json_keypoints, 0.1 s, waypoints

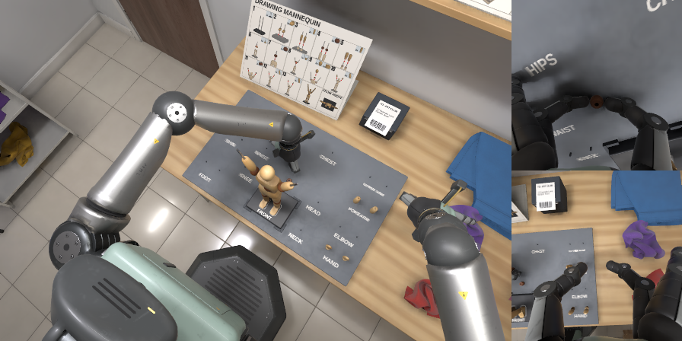R 591 -355 263, 50 0 -86, -1 -100 0, 28, tips 0 -24 145, 23 102 129, 0 22 146, -23 101 131. L 598 36 12, 0 0 -100, -51 -86 0, 20, tips 0 20 129, 23 -102 129, 0 -18 130, -23 -102 129. Base. Camera 258 -161 1049, 22 25 -94, 55 -83 -9
{"right": {"points": [530.4, -354.8, 367.0, 591.0, -331.2, 263.3, 590.4, -379.3, 263.2], "thumb": [0.0, -23.7, 144.7], "index": [23.0, 102.1, 129.5], "middle": [0.0, 22.0, 146.4], "ring": [-23.0, 100.9, 130.7]}, "left": {"points": [598.0, 35.8, 132.1, 587.8, 18.3, 12.1, 608.4, 53.0, 12.1], "thumb": [0.0, 20.2, 128.8], "index": [23.0, -102.3, 129.1], "middle": [0.0, -17.8, 130.2], "ring": [-23.0, -102.3, 129.4]}, "base": [0.0, 0.0, 0.000]}

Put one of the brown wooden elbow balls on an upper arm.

{"right": {"points": [530.5, -356.2, 366.8, 591.0, -331.9, 263.3, 590.8, -379.5, 262.9], "thumb": [0.0, -23.8, 144.6], "index": [23.0, 101.8, 129.5], "middle": [0.0, 22.2, 146.2], "ring": [-23.0, 103.2, 128.5]}, "left": {"points": [598.0, 36.2, 132.1, 590.2, 22.2, 12.0, 606.4, 50.1, 12.1], "thumb": [0.0, 17.7, 128.8], "index": [23.0, -102.1, 129.2], "middle": [0.0, -13.4, 130.2], "ring": [-23.0, -101.4, 129.8]}, "base": [-0.6, 0.1, 0.000]}
